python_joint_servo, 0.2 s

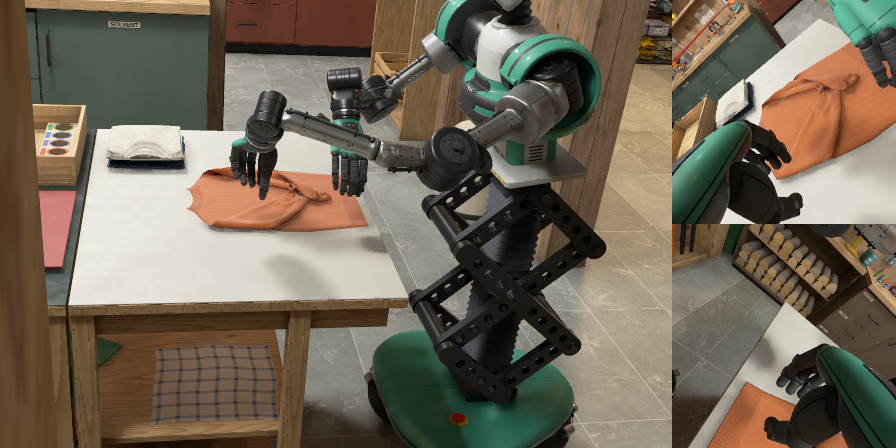R joints 51 14 -52 106 61 -84 -21, 398 94 84, 0 0 -100, 3 100 0, 36, tips 16 21 124, 21 72 125, 4 71 126, -13 73 122, -28 75 109. L joints 73 29 -42 57 88 -92 -68, 609 181 125, 0 -3 -100, -4 100 -3, 36, tips 15 -21 124, 21 -72 125, 4 -73 125, -13 -72 121, -28 -74 109. Torso joints 227. Base. Camera 867 1721 855, -23 -86 -46, -97 22 9
right.servo_j([0.893, 0.250, -0.900, 1.853, 1.063, -1.460, -0.366])
right.gripper.move(0.036)
right.move_thumb(0.016, 0.021, 0.124)
right.move_index(0.021, 0.072, 0.125)
right.move_middle(0.004, 0.071, 0.126)
right.move_ring(-0.013, 0.073, 0.122)
right.move_little(-0.028, 0.075, 0.109)
left.servo_j([1.280, 0.503, -0.726, 1.002, 1.535, -1.604, -1.195])
left.gripper.move(0.036)
left.move_thumb(0.015, -0.021, 0.124)
left.move_index(0.021, -0.072, 0.125)
left.move_middle(0.004, -0.073, 0.125)
left.move_ring(-0.013, -0.072, 0.121)
left.move_little(-0.028, -0.074, 0.109)
torso.move(0.227)
base.move(0.000, 0.000, 0.000)

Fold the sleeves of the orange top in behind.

right.servo_j([0.884, 0.240, -0.918, 1.836, 1.044, -1.443, -0.370])
right.gripper.move(0.028)
right.move_thumb(0.015, 0.025, 0.124)
right.move_index(0.021, 0.067, 0.125)
right.move_middle(0.004, 0.068, 0.126)
right.move_ring(-0.013, 0.068, 0.122)
right.move_little(-0.028, 0.070, 0.109)
left.servo_j([1.283, 0.439, -0.730, 0.942, 1.520, -1.554, -1.218])
left.gripper.move(0.031)
left.move_thumb(0.015, -0.024, 0.124)
left.move_index(0.021, -0.070, 0.125)
left.move_middle(0.004, -0.072, 0.125)
left.move_ring(-0.013, -0.071, 0.122)
left.move_little(-0.028, -0.073, 0.109)
